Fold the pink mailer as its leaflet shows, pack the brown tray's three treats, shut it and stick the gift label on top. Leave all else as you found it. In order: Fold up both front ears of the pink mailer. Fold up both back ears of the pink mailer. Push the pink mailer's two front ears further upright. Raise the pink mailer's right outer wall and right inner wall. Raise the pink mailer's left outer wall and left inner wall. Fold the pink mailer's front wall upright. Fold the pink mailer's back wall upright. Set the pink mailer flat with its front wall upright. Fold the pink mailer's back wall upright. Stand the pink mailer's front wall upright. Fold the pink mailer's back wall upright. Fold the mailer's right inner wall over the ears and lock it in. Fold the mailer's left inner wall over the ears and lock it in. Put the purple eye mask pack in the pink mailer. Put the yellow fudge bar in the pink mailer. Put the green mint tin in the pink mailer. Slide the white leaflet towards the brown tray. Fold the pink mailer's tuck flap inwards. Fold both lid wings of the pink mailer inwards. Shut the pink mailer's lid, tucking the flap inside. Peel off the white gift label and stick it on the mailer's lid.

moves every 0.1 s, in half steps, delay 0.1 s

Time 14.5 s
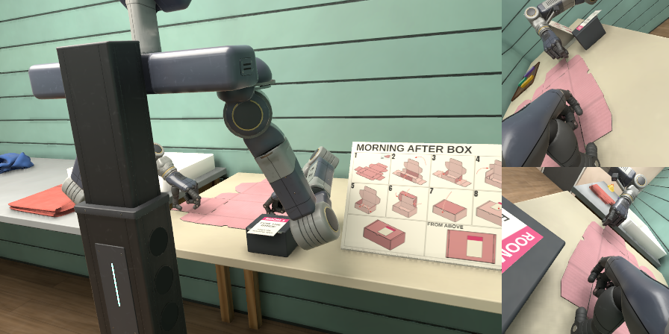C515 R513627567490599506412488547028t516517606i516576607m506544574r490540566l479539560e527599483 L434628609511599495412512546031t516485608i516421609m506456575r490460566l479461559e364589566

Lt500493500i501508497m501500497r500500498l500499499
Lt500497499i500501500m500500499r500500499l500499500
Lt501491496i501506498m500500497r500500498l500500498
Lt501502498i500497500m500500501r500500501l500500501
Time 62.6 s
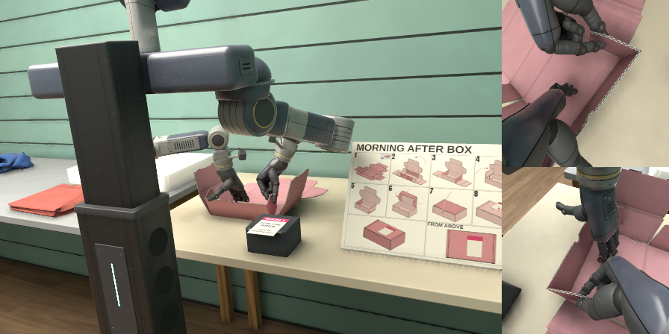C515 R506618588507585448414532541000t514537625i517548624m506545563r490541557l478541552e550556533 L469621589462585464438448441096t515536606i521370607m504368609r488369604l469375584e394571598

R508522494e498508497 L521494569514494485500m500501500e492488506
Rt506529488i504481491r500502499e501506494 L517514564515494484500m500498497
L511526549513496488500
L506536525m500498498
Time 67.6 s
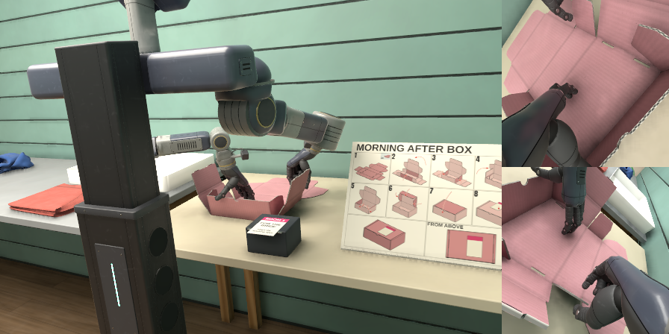C515 R533618622506600497413507549017t515525624i515569626m507544574r490540566l479539559e544555540 L474625604472592472436460435096t515537606i521370607m504370608r488369604l469375584e393570598

R501502502
Rt500506500i500494500
hold
Rt500506500i500493500
Rt500505500i500493500
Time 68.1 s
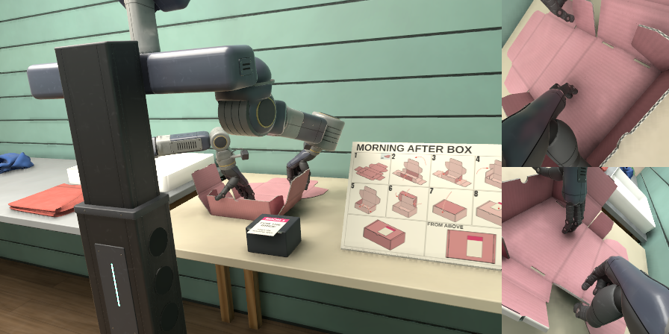C515 R533618622506600497413507549011t515528625i515565626m507544574r490540566l479539559e544555540 L474625604472592472436460434096t515537606i521370607m504370608r488369604l469375584e393570598

Rt500505500i501493500 Lm500499500
Rt500505500i501493500
Rt500505500i501493500
Rt500505500i501493499 Lt500493505
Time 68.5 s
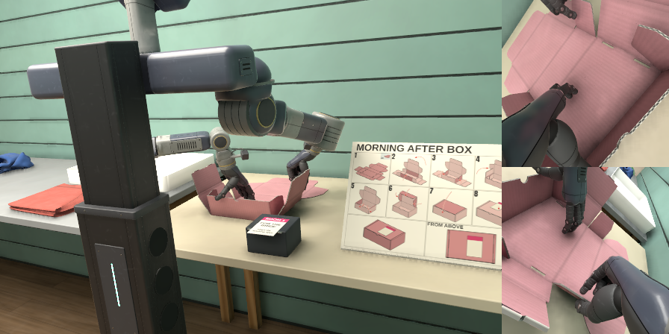C515 R533618622506600497413507549000t515535625i516557626m507544574r490540566l479539559e544555540 L474625604472592472436460434096t515537606i521370607m504369608r488369604l469375584e393570598

Rt500505500
R495494496508500491500t500502499e529500471
R488488491519500481500t501511496i502488496m500500499r500500499l500500499
R484486485523502478500t502520492i504479491m500500497r500500497l500500497
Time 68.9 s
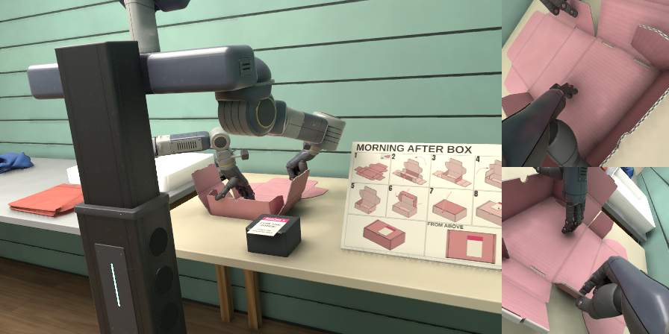C515 R533618622509600500413508550000t515537625i516553626m507544574r490540566l479539559e546555538 L474625604472592472436460435096t515537606i521370607m504370608r488369604l469375584e393570598

R481484481527502475500t503526489i505473487l501500497 Lt499492505
R481486481527502475500m500500497r500500497
R481490481527502475500t503525489m500500497r500500497l501501497
R478492477521504475500m500500497e524486465
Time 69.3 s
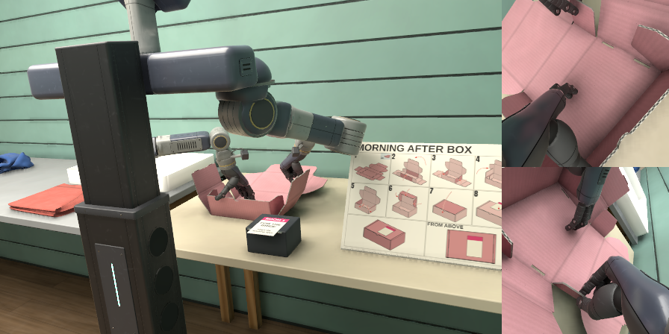C515 R530615619527595518416514553000t515539624i517551626m507544571r490540563l479539556e556556524 L475625604472592472436460435096t515537606i521370607m504370608r488369604l469375584e393570599

R470496470514504475500m500500497r500500497e519478479
R466502463503506478500t504525489m500500497r500501497l500500498
R463508460494508482500
R463518460492508486500m500500497r500501497l500501498
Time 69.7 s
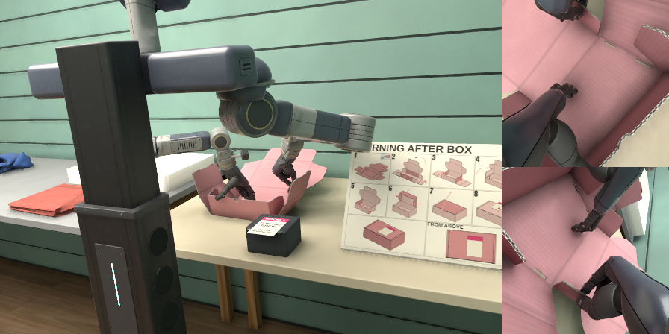C515 R525613612546585527422523559000t514539624i517552626m507544567r490541559l479540553e560553519 L475625604472592472435460435096t514537605i521370607m505369608r488369604l469375584e393570599

R465528459492508489500 Lt501491506
R473536460491506494500
R481542464493502498500m500501498r499501499l500501499 Lm498501501
R490546473e497516492
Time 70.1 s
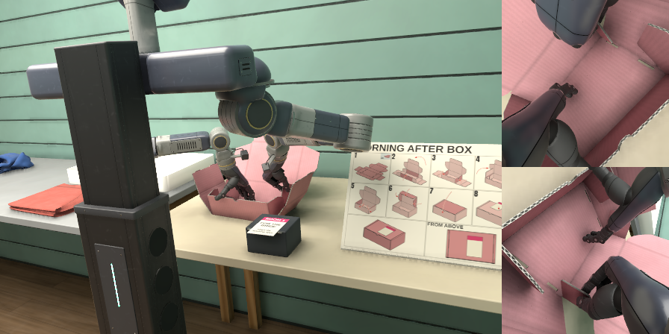C515 R518616604552582522427530561000t516539624i517551625m507544564r490542557l479541552e559556519 L474625604472592472435460435096t515537605i521370607m505367607r488369604l469375584e393570598

R495550479494500499500 Lt501491507
R502540489 Lm498503502
Lm498504502
R508522501 Lt501491506
